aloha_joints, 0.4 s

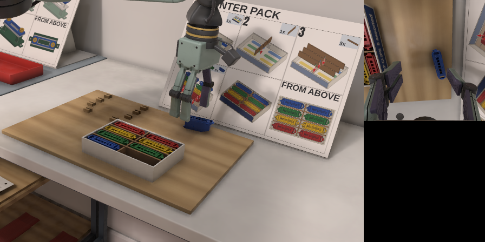R joints -21 110 94 78 -111 -91 -137, 775 -197 897, -1 0 -100, 98 -17 -1, 82. Torso joints 583. Camera 44 -477 1236, 83 34 -43, 42 -90 10
[-0.361, 1.926, 1.632, 1.366, -1.940, -1.593, -2.393, 0.68, 0.583]

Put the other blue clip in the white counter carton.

[-0.300, 1.904, 1.681, 1.238, -1.926, -1.578, -2.610, 0.68, 0.583]
